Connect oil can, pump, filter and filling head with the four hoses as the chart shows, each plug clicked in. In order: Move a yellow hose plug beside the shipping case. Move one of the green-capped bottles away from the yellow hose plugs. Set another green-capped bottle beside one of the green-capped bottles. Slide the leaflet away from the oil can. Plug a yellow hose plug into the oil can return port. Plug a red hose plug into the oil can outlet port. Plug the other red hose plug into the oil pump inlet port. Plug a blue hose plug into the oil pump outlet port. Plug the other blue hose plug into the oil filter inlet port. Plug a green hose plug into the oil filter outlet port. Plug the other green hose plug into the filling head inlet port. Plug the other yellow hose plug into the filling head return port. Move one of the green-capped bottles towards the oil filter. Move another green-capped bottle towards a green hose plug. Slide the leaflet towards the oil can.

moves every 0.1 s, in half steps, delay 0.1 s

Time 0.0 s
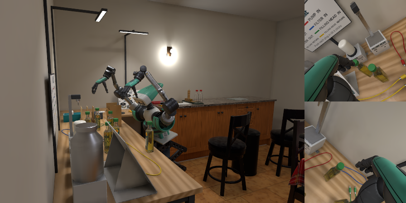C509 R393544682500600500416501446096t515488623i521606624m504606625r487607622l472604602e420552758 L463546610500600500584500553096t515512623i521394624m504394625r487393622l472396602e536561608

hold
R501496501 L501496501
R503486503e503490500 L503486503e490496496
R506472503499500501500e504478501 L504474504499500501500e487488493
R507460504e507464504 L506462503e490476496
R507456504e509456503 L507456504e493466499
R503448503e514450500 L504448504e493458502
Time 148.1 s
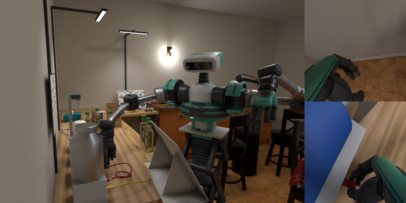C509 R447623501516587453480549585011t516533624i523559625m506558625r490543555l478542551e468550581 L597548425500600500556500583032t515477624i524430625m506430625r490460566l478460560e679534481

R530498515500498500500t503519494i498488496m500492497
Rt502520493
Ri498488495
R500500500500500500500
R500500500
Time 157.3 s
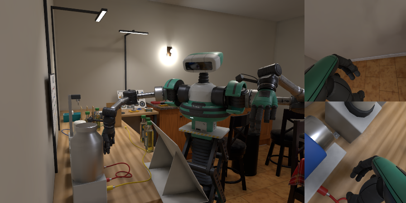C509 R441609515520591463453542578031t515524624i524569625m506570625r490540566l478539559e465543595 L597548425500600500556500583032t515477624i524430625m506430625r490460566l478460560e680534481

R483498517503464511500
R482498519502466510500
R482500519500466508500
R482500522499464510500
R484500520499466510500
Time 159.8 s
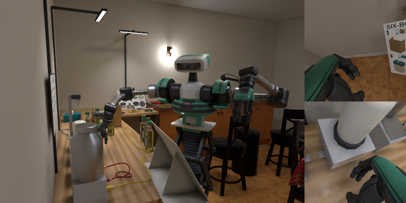C509 R426609553524594476416532544031t515524624i524569625m506570625r490540566l478539559e450542639 L595548466500600500550500586032t515477624i524430625m506430625r490460566l478460560e673534531

B465457513
B464456513
B464455513
B464454514
B463454513
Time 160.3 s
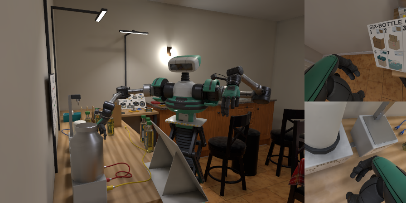C509 R420609573525594477414532540031t515524624i524569625m506570625r490540566l478539559e439542660 L592548494500600500546500589032t515477624i524430625m506430625r490460566l478460560e667534563

B463454513
B463454513
B464455514
B465456513
B466457513
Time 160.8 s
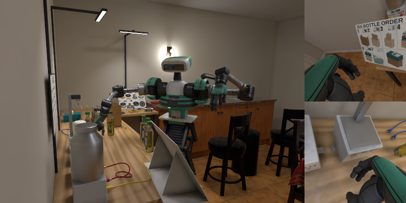C509 R411609593526594478413532536031t515524624i524569625m506570625r490540566l478539559e427542682 L587548523500600500542500591032t515477624i524430625m506430625r490460566l478460560e659534595

B467458512
B468460512
B469462511
B471464511
B473467510
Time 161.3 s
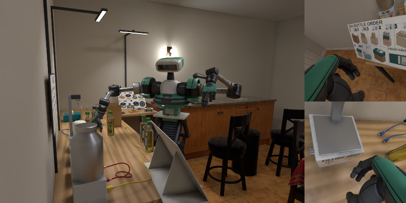C509 R403609611527594479411533532031t515524624i524569625m506570625r490540566l478539559e415542700 L582548548500600500538500592032t515477624i524430625m506430625r490460566l478460560e651534622

B475469509
B477472508
B480475507
B482478507
B484481506
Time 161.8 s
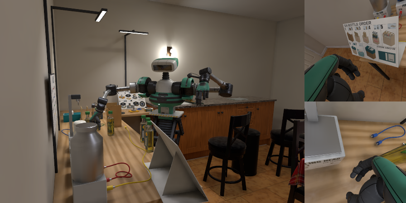C509 R397609624527594480410533530031t515524624i524569625m506570625r490540566l478539559e407542712 L577548566500600500535500593032t515477624i524430625m506430625r490460566l478460560e644534641

B487484505
B490488503
B493491503
B496495502
hold
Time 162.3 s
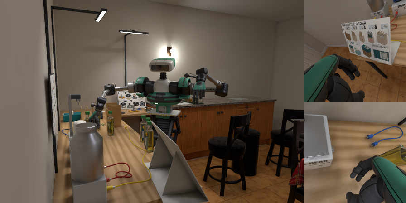C509 R394609630528594480410533528031t515524624i524569625m506570625r490540566l478539559e403542717 L575548575500600500534500594032t515477624i524430625m506430625r490460566l478460560e642534649

hold
R462502497500486503500
R422506495499474504500
R398506500499466504500
R398502505497466506500
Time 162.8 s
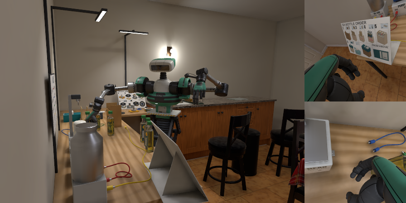C509 R385610629528594483407531518031t515524624i524569625m506570625r490540566l478539559e403542717 L576548574500600500534500594032t515477624i524430625m506430625r490460566l478460560e642534649

R400498512497466509500
R404494517496466510500
R410494522496464510500
R412496526495466511500
R416500533493466513500
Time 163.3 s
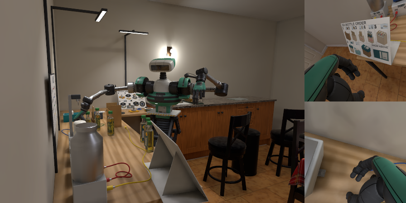C509 R361609633527596490404525488031t515524624i524569625m506570625r490540566l478539559e403542721 L576548575500600500534500594032t515477624i524430625m506430625r490460566l478460560e642534649

R419502539492468514500
R428510544490468516500
R438520548491470519500
R452534551488474522500
R467546552485480522500
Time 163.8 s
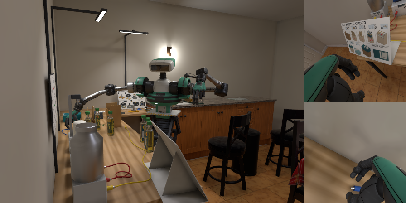C509 R342612643517598489409511460031t515524624i524569625m506570625r490540566l478539559e403543729 L576548575500600500534500594032t515477624i524430625m506430625r490460566l478460560e642534649

R483554547486486517500
R497548535489492514500
R502530518493496510500
R502512507
hold
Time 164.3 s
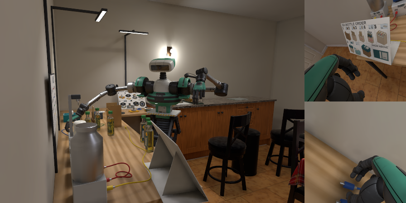C509 R339623651505598482413495452031t515524624i524569625m506570625r490540566l478539559e403544736 L576548575500600500534500594032t515477624i524430625m506430625r490460566l478460560e642534649

hold
hold
R486510500497490497500
R472520498496480496500
R472528498494482497500
